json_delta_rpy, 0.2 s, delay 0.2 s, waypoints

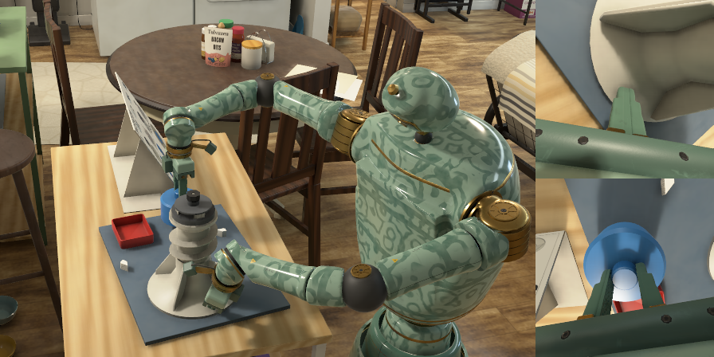R 452 -515 120, -1 -1 -100, 14 99 -1, 30. L 540 -154 38, 0 -44 -90, -74 -61 30, 0. Base. Camera 1144 952 1126, -48 -72 -51, -85 53 5

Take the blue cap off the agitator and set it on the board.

{"right": {"position": {"x": -1.3, "y": -5.9, "z": -35.3}, "rotation": {"roll": -0.3, "pitch": -0.3, "yaw": -4.0}, "grip": 0.19}, "left": {"position": {"x": -0.3, "y": -0.6, "z": -6.5}, "rotation": {"roll": 0.1, "pitch": 0.2, "yaw": 0.1}}, "base": {"forward": 0.1, "left": 0.0, "turn_left": 0.0}}
